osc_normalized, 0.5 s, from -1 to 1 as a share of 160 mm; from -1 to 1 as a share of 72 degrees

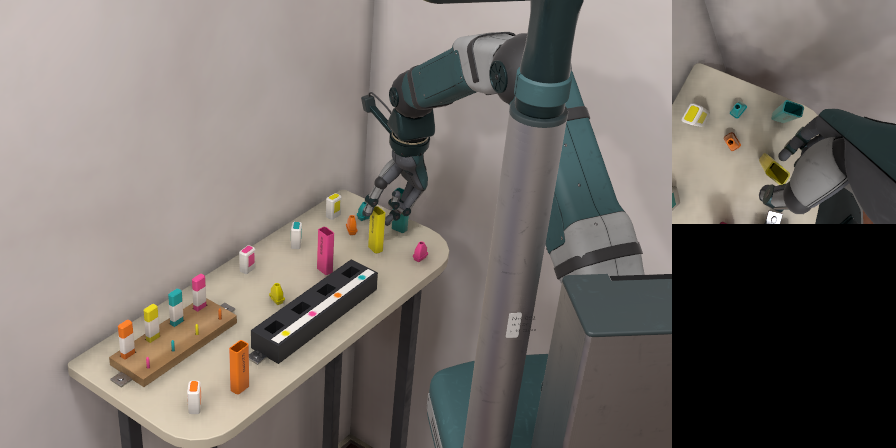R 607 199 74, -20 57 -80, 34 -73 -60, 22, tips 15 21 124, 15 73 125, 6 43 74. Base. Camera -905 455 1083, 82 -10 -56, -10 -99 3

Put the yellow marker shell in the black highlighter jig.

[0.001, 0.000, -0.019, 0.000, 0.000, 0.000, 0.73, 0.001, 0.017, -0.003, 0.001, -0.019, -0.003, 0.000, 0.000, 0.000, 0.000, 0.000, 0.000]
